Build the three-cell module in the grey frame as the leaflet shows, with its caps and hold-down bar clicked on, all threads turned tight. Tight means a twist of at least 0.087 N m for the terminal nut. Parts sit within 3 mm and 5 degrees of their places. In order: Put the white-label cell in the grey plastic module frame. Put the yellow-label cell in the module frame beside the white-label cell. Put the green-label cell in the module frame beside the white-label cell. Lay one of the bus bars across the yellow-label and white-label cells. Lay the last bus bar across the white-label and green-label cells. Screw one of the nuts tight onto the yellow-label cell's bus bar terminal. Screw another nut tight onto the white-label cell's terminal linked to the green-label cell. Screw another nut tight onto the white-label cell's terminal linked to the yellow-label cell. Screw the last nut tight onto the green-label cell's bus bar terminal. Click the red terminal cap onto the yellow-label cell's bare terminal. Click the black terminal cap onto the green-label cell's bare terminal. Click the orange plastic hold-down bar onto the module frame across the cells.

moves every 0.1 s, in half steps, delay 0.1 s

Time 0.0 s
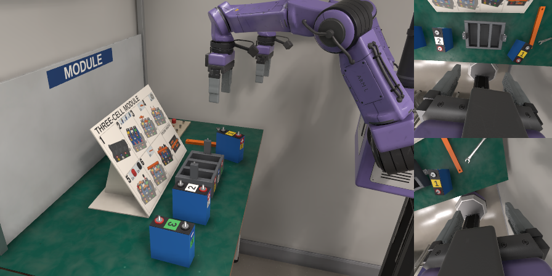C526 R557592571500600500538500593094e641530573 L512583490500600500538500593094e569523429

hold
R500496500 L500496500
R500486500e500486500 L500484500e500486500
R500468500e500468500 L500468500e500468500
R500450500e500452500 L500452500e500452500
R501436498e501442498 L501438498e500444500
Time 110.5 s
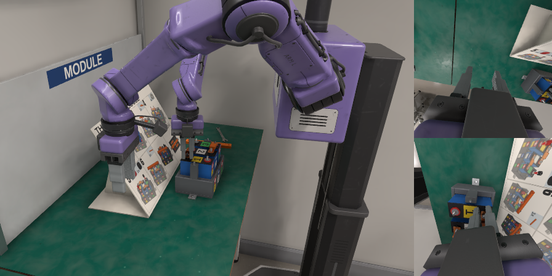C526 R488630480500600500401500485013e509524544 L454610412500600500519500598046e515509376

R504500505500420500500
hold
hold
hold
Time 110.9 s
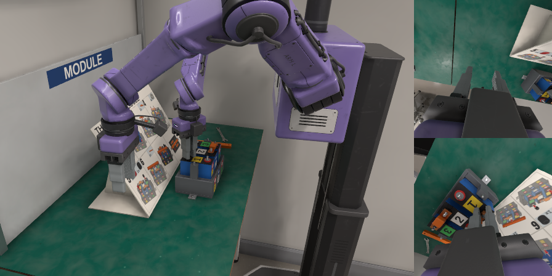C526 R489630481500600500424500436013e507529549 L454610412500600500519500598046e515510376

hold
R498500499500528500487
R496500498500556500500
R493500496500594500500e507470470
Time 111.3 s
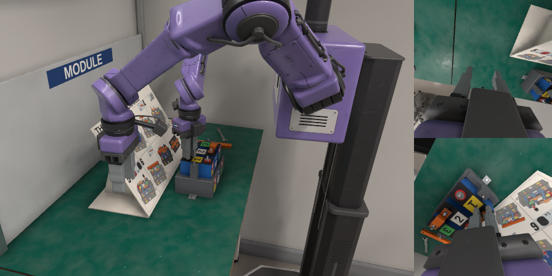C526 R489630481500600500423500437010e507529549 L454610412500600500519500598046e515510376

R491500495500622500500e511464463
R489500499500640500500e513460457
R488500501500648500500e516458452
R489500503500650500500e520456449
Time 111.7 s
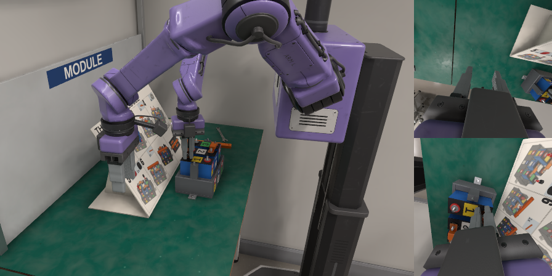C526 R488630480500600500400500491009e509523543 L454610412500600500519500598046e515509376

R490500506500650500500e523456447
R492500507500650500500e526458446
R493500510500642500500e525464448
R495500506500604500500
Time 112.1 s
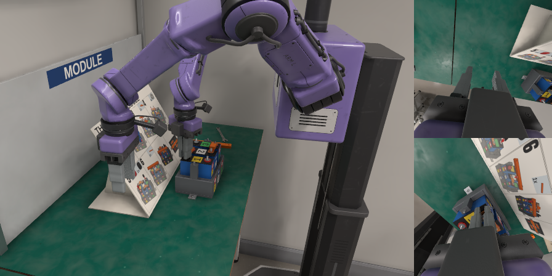C526 R486630481500600499427501568009e512516535 L454610412500600500519500598046e515509376

hold
hold
R500500500500506500500
hold
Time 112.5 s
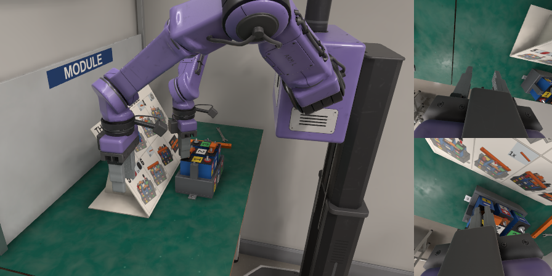C526 R485630482500600500464500593009e515513530 L454610412500600500519500598046e515509376

hold
R502500496500474500510
R503500495500444500504
R505500494500406500500
